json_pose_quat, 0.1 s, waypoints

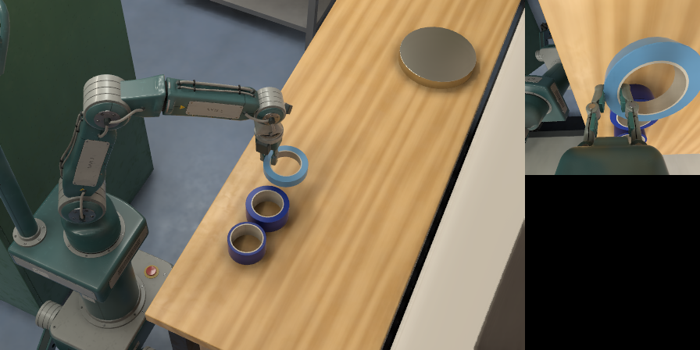R 279 -400 86, 1 -1 -100, 0 -100 1, 17. Base. Camera -717 -837 1570, 52 24 -82, 42 -91 1
{"arm": {"position": [0.279, -0.400, 0.086], "rotation": [0.006, 1.000, 0.001, 0.004], "gripper": 0.017}, "base": [0.000, 0.000, 0.000]}

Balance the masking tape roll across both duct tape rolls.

{"arm": {"position": [0.204, -0.398, 0.095], "rotation": [0.001, 1.000, 0.000, 0.001], "gripper": 0.001}}
